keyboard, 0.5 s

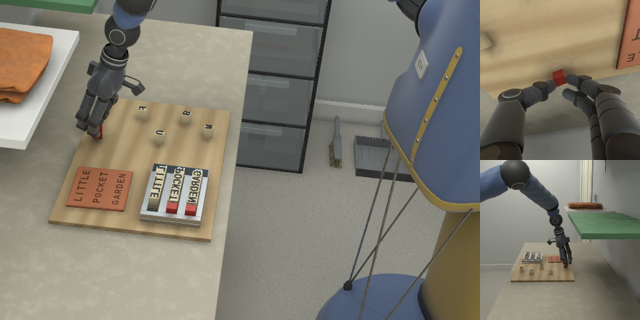R -245 1096 1536, -25 97 2, -34 -7 -94, 13, tips 0 -19 175, 15 19 178, -15 15 176. Base. Camera 1148, 5 61 79, 100 -9 0

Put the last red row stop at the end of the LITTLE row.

> d21 r42 s37 q11 l3 x13 index 0 -1 0
